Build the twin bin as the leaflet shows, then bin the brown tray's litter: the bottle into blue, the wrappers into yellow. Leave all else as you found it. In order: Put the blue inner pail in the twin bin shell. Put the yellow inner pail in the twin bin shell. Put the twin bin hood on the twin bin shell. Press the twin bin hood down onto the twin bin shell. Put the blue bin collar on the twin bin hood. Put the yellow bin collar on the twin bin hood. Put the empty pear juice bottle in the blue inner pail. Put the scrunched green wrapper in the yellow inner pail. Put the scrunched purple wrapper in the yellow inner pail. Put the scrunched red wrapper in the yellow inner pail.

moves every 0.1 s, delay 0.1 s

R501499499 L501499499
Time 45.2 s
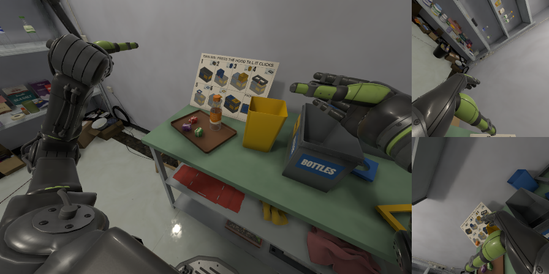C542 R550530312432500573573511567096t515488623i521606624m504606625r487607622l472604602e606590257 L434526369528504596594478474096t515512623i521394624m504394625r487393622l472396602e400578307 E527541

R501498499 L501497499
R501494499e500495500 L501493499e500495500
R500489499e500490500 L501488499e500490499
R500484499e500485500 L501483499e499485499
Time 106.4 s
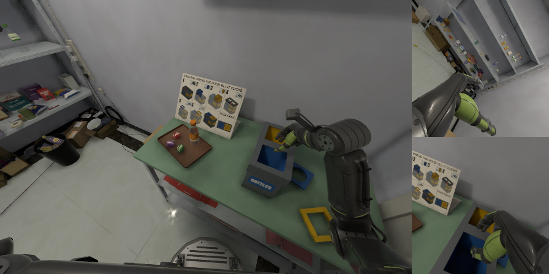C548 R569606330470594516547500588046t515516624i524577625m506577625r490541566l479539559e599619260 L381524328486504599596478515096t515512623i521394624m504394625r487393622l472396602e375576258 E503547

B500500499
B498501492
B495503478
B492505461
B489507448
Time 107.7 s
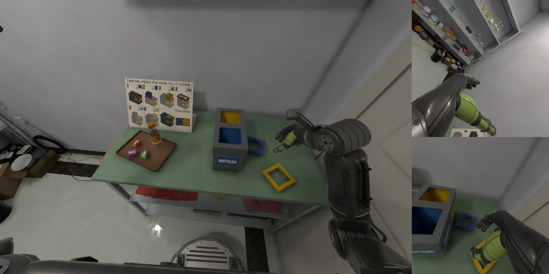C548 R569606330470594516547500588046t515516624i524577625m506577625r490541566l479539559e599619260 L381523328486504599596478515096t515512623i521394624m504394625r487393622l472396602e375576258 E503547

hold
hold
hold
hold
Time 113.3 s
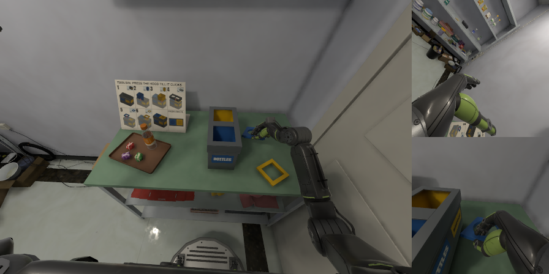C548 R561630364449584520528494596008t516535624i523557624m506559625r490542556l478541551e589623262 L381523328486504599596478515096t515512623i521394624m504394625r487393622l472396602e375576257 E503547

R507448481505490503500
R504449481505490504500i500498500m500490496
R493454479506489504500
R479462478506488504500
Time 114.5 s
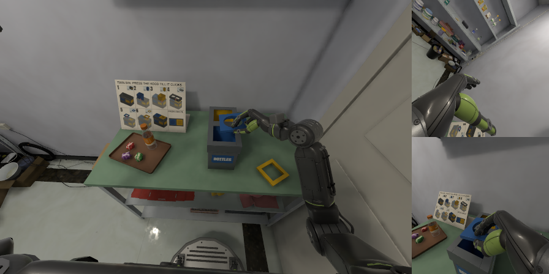C548 R528600344432572514493474596007t515535624i523555624m506560625r490543556l478542551e587624262 L381524328486504599596478515096t515512623i521394624m504394625r487393622l472396602e376576257 E503547

R488510498
R497503499500499500500
hold
hold
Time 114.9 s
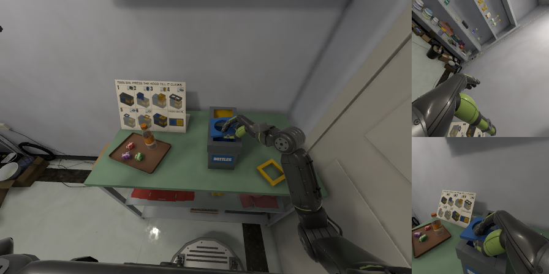C548 R521605343432572514492473596008t515535624i523555623m507560625r490543556l478542551e583627261 L381524328486504599596478515096t515512623i521394624m504394625r487393622l472396602e376576258 E503547

R503502498499503502500t496511497i500501501m499489494
R504506498497505504500
R504508498497505504500
R503507498498504503500
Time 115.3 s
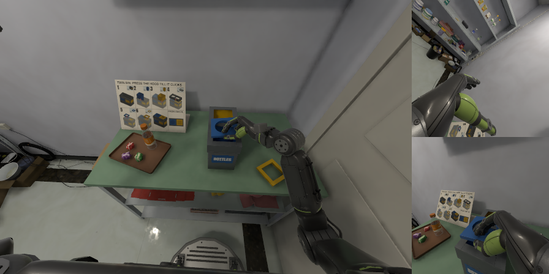C548 R521607343430570515496476597008t515534624i523556624m507559625r490543556l478542551e582628259 L381524328486504599596478515096t515512623i521394624m504394625r487393622l472396602e376576257 E503547

R502506498
R501506499
R500505501
R499504502
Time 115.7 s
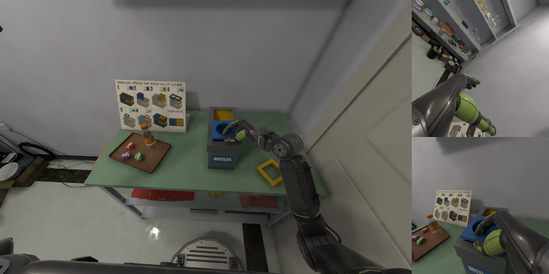C548 R522610343429569516500477597008t515534624i523556624m507559625r490543556l478542551e581629256 L381524328486504599596478515096t515512623i521394624m504394625r487393622l472396602e376576258 E503547

R498502502501500501500
R499502501502500502500
R500503498504500503500
R503503496505501503500
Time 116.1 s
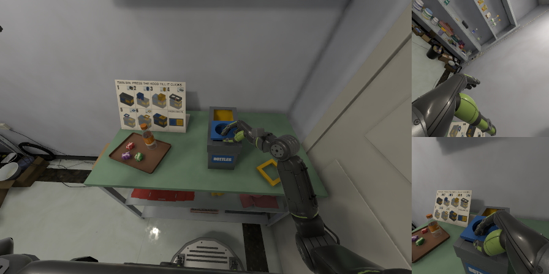C548 R521612344428568516500476597008t515534624i523556624m507559625r490543556l478542551e580630255 L381524328486504599596478515096t515512623i521394624m504394625r487393622l472396602e376576258 E503547

R504503495504501503500t498508497i500502500m499492496
R504503495503500502500
R504502496
R503501497i500498500m499492497
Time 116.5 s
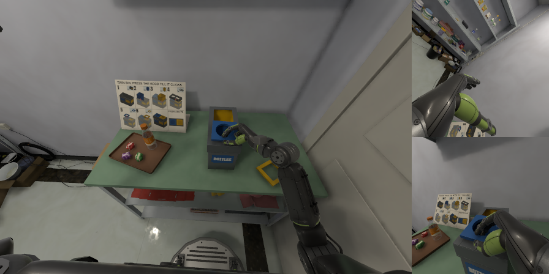C548 R522613342426564521502471596010t515534624i523558624m506559625r490543556l478542551e580632250 L381524328486504599596478515096t515512623i521394624m504394625r487393622l472396602e376576258 E503547

R501501499
R500500500t498509498m499491496
R500500500t498510497i500498499m500489495
Rt498505498i500501500m500492496
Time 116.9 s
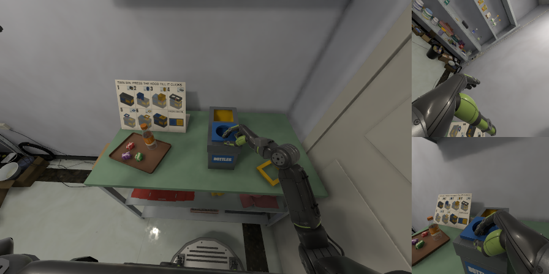C548 R522614342426564521501470595008t515535624i523556624m506560625r490543556l478542551e581632249 L381524328486504599596478515096t515512623i521394624m504394625r487393622l472396602e376576258 E503547

Rt498504499m500493497
Rt498503499i500503501r500500501l500499500
Rt499503499i500501500m500495498
Rt499501500i500499500m500498500r500500501l501500500
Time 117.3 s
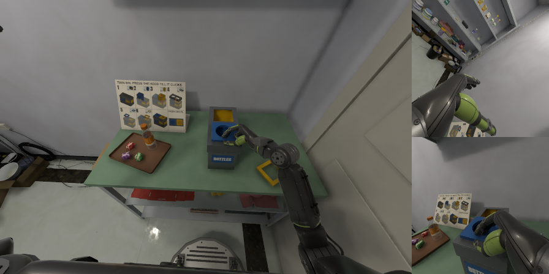C548 R522614343426564521501470596009t516534624i523557624m506560625r490543556l478542551e580632249 L381524328486504599596478515096t515512623i521394624m504394625r487393622l472396602e376576258 E503547

Rt500499500i500499500m500501500r500500499l500501500
Rt499497500i500502500m500503500
Rt499495500i500505500m500505499
Rt499481500i501518501m500517499r500499502l501498503
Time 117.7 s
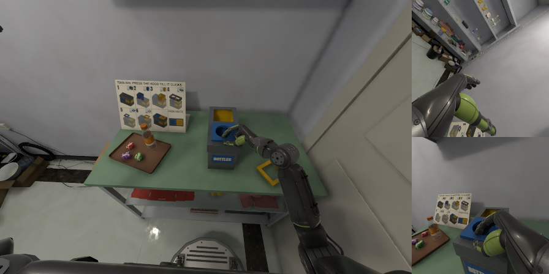C548 R522614343426564521501471596010t516534624i523557624m506562626r490543556l478542551e580632249 L381524328486504599596478515096t515512623i521394624m504394625r487393622l472396602e376576258 E503547

Rt499477500i501517501m500515500r500498507l502497504
Rt498477500i500513501m500510500r500500505l501499504
Rt496481499m500502500r500499503l501498503
Rt498497500i500502500r500500502l500498503
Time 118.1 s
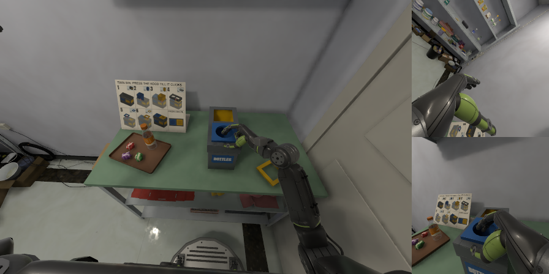C548 R522614342426564521501471596046t516515624i524575625m506577625r490541561l479540555e580632249 L381524328486504599596478515096t515512623i521394624m504394625r487393622l472396602e376576258 E503547

Rt500505501
Rt501508501r500500502l500500502
R501496499r500500502
R504483498499502499500r500500502
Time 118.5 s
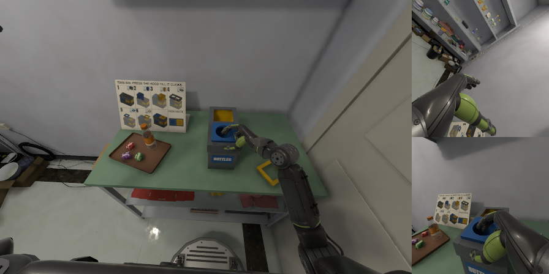C548 R522614342426564521502470596049t515514624i524577625m506578625r490541563l478538558e580632249 L381524328486504599596478515096t515512623i521394624m504394625r487393622l472396602e376576258 E503547

R508471496498504499500t500501500r500500502l500501501
R517476492496509498500
R525489488494514497500
R529496486493517497500
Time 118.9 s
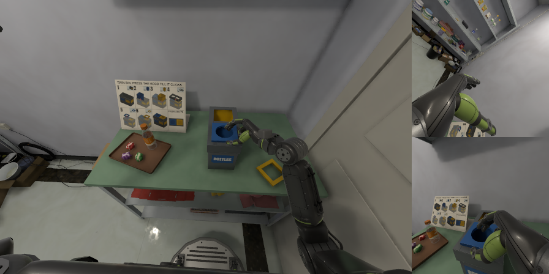C548 R525606341428566524508474596046t515516624i524577625m506578625r490541565l478539559e581631252 L381524328486504599596478515096t515512623i521394624m504394625r487393622l472396602e376576258 E503547

R530498486493517497500
R530500487493517497500
R529503487493517497500
R529507487492517496500
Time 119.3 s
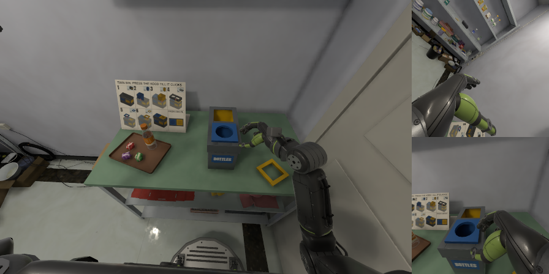C548 R538605336439572534531483593046t515516624i524577625m506578625r490541566l478539559e581632249 L381523328486504599596478515096t515512623i521394624m504394625r487393622l472396602e376576258 E503547

R529512487492516496500
R530519487493516497500
R530527487493517497500
R529535487493517496500
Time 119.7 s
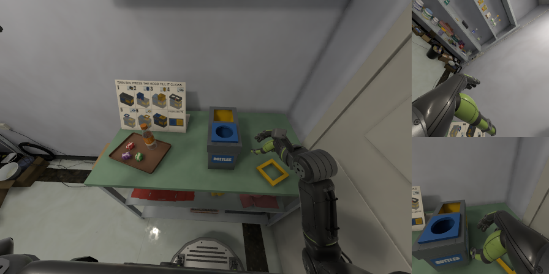C548 R551611331452578539553491584046t515516624i524577625m506578625r490541566l478539559e582633244 L381524328486504599596478515096t515512623i521394624m504394625r487393622l472396602e376576258 E503547

R527541488493516497500
R526543489493516497500
R527544489493516497500
R527544490493515497500
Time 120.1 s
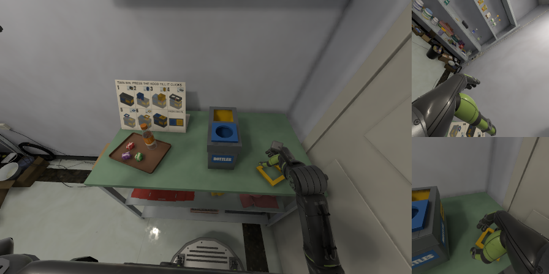C548 R564628327466585541572496570046t515516624i524577625m506577625r490541566l478539559e579635231 L381524328486504599596478515096t515512623i521394624m504394625r487393622l472396602e376576258 E503547

R527543490493515497500
R523536491495513497500
R517527493496510498500
R509514496498506499500e499500496
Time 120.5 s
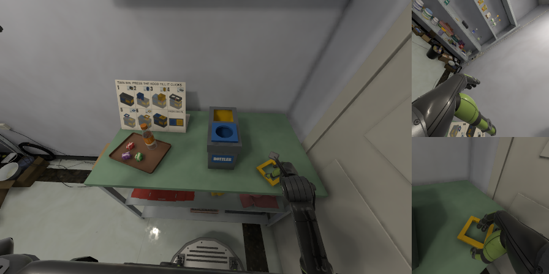C548 R575646322478590538585498553046t515516624i524577625m506577625r490541566l478539559e575636221 L381524328486504599596478515096t515512623i521394624m504394625r487393622l472396602e376576258 E503547

R504504498e502499499
hold
hold
R500500500
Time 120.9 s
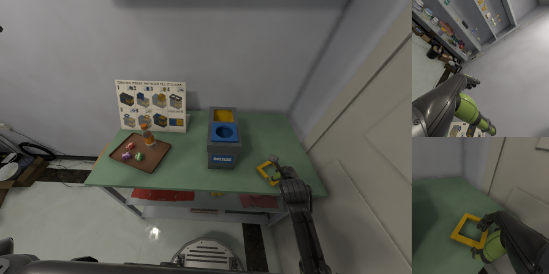C548 R577650321481591538587498549046t515516624i524577625m506577625r490541566l478539559e575636220 L381524328486504599596478515096t515512623i521394624m504394625r487393622l472396602e376576258 E503547

hold
R499504503t500505500i500495500m500495500
R496511510500499500500e501501507
R495517514i500495500m500495500e504500510
R496520514t500504500i500495500m500495500e501500508
